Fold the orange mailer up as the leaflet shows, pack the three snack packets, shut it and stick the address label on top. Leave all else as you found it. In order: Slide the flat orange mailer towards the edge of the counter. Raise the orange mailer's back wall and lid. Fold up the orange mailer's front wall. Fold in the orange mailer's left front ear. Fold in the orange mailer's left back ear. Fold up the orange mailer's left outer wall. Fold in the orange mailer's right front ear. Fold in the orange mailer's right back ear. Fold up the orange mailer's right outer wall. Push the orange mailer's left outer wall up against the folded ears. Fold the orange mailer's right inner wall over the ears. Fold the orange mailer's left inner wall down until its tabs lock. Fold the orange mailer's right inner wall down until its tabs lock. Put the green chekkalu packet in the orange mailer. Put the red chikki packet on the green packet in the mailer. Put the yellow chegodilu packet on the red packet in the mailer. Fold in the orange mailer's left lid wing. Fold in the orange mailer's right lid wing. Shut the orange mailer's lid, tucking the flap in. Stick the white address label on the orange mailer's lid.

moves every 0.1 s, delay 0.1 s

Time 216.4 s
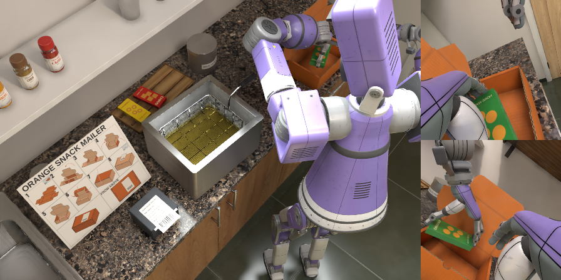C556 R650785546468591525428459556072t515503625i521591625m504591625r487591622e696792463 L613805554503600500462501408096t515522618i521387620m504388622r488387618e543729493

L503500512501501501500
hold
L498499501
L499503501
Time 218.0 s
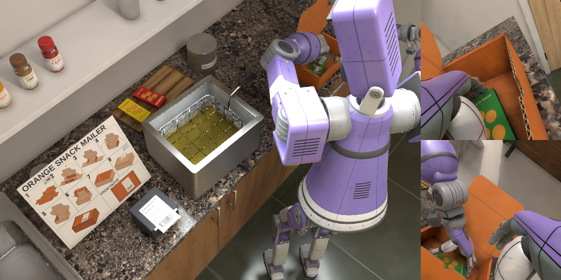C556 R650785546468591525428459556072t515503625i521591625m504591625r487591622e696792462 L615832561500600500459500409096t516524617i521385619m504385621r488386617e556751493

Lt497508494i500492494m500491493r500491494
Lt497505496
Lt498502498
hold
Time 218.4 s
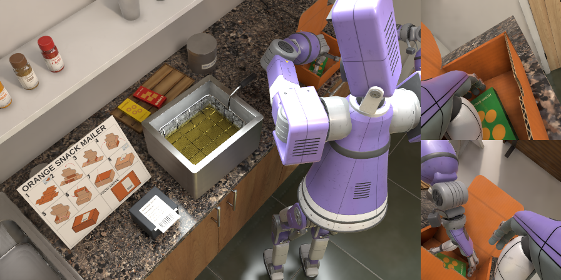C556 R650785546468591525428459556072t515503625i521591625m504591625r487591622e696792462 L615832561500600500459500409096t515532611i521377613m504377615r488377611e556751493

Lt500499501r500499499
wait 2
L500477500
L500455499t500502497i500497497m500497497r500497498
L498447496500499500500t500506494i500494494m500494494r500494495e484461503
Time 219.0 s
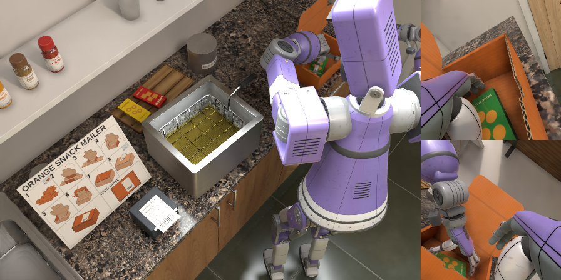C556 R650785546468591525428459556072t515503625i521591625m504591625r487591622e696792462 L616829561500600500459500409096t515531612i521376612m504376614r487375610e555749493

L496454489498497501500t500505495
L491464477496494502500i500497497
L487473464495492502500
L483479456494490502500
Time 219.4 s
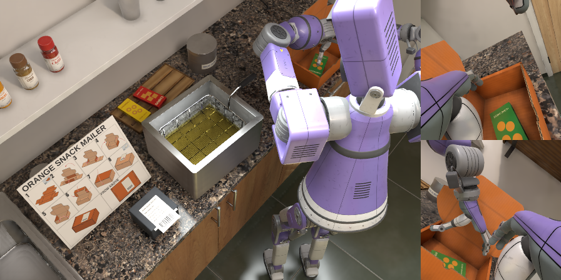C556 R650785546468591525428459556072t515503625i521591625m504591625r487591622e696792462 L614809556499600498463498407096t515536607i521371607m504370608r487369605e547734493

L481482454493489503500e478473492
L478483453493488504500e480472491
L476483454493487505500e481475490
L472484457494486505500e481478489
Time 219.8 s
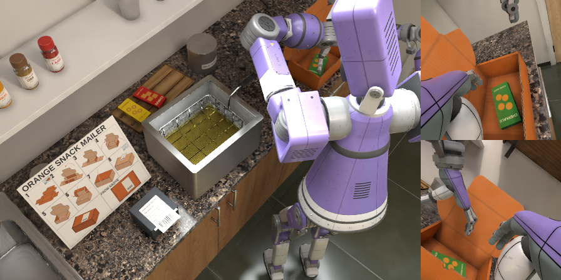C556 R650785546468591525428459556072t515503625i521591625m504591625r487591622e696792462 L606800537496599491478490403096t515536607i521371607m504370608r487369605e536722490

L468484460495486506500
L463486463495484506500
L459487469496483507500
L454489478497483507500e478485484
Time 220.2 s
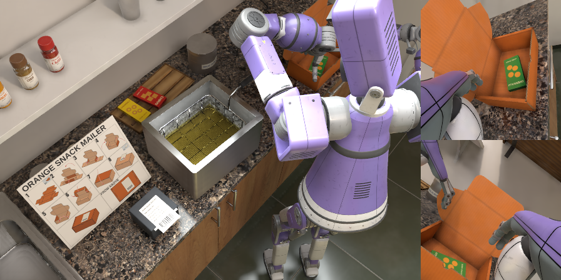C556 R650785546468591525428459556072t515503625i521591625m504591625r487591622e696792462 L592793519492598483501483401096t515536607i521371607m504370608r487369605e527714485

L450492486499483507500e476487482
L447495495500483507500e475492482
L445497503502484507500e476497482
L446501511503485506500e477502483
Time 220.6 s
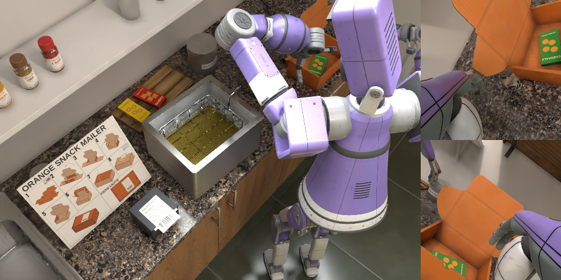C556 R650785546468591525428459556072t515503625i521591625m504591625r487591622e696792463 L571789513488597480527484405096t515536607i521371607m504370608r487369605e517709477

L448501516504486505500e479503484
L448503518505485504500e480506485
L448504519506486503500
L448503519506487502500e477517484
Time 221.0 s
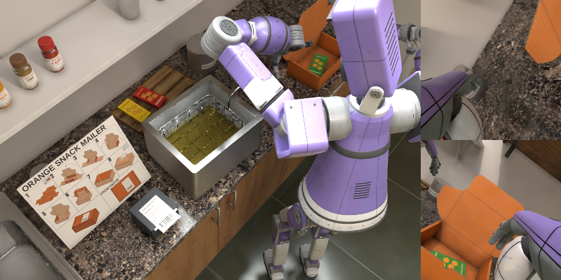C556 R650785546468591525428459556072t515503625i521591625m504591625r487591622e696792462 L549790518486597482548491413096t515536607i521371607m504370608r487369605e507710470

L450505518506487501500e479519485
L449504516507486501500e481516484
L447503514507486500500e480518481
L447505511506487498500
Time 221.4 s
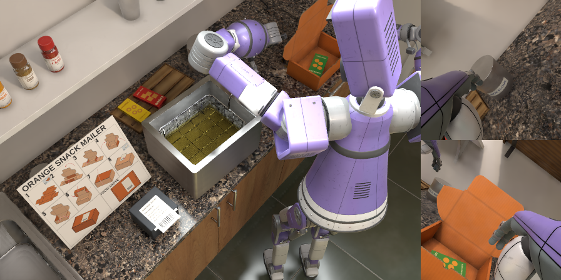C556 R650785546468591525428459556072t515503625i521591625m504591625r487591622e696792462 L523791527488599490567500425096t515536607i521371607m504370608r487369605e496719461

L445506508506487497500
L446506505506489497500
L446507501506490497500
L446509497505492497500e486509476
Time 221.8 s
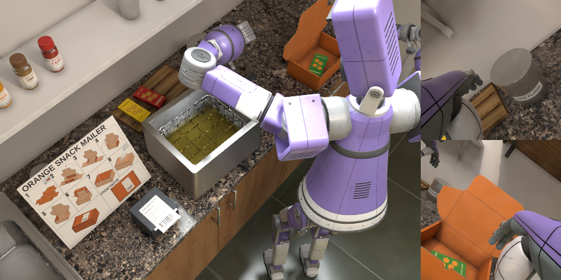C556 R650785546468591525428459556072t515503625i521591625m504591625r487591622e696792462 L503794530493600495578502437096t515536607i521371607m504370608r487369605e490724454

L447510495504495497500
L448511492503497498500
L448513489503498498500
L448515487502498498500
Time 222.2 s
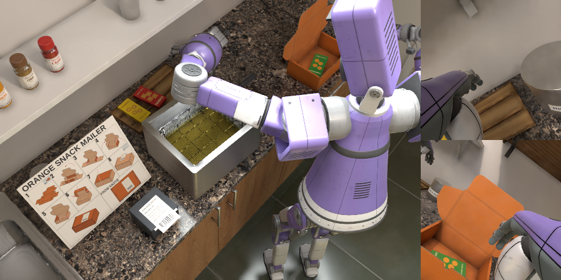C556 R650785546468591525428459556072t515503625i521591625m504591625r487591622e696792463 L480798528498600500583502444096t515536607i521371607m504370608r487369605e485728444

L449515487
L449515486500499499500
L449515485499498498500
L450514485498496497500
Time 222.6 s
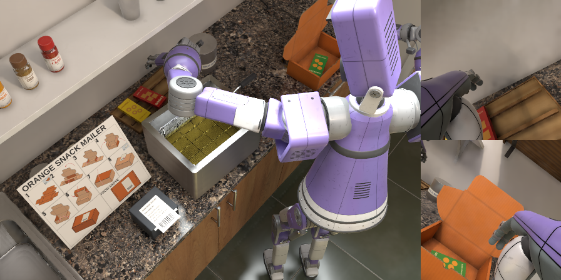C556 R650785546468591525428459556072t515503625i521591625m504591625r487591622e696792463 L458805523501600501584500446096t515536607i521371607m504370608r487369605e482733437

L454513486497496497500
L471508492498497499500
L490502497
hold
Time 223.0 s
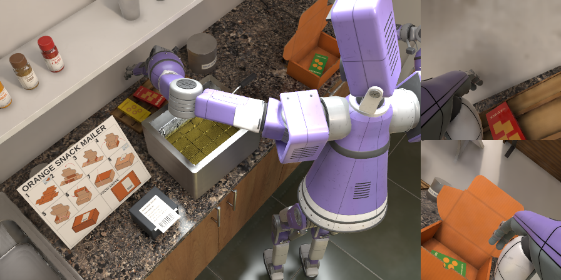C556 R650785546468591525428459556072t515503625i521591625m504591625r487591622e696792463 L440810517505600497587494450096t515536607i521371607m504370608r487369605e482736438

L500500500
hold
hold
L500518501
